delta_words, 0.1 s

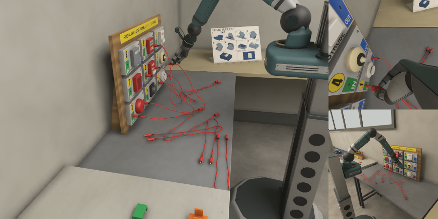R 34 433 1477, -72 66 -19, 35 58 74, 1, tips 16 35 124, 16 58 125, 7 44 63. Base. Camera 1442, -2 45 89, 100 4 0

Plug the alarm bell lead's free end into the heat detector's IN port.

R left 32 away 9 ccw 1 close 1t501511497i502489496m500500500 B500500500
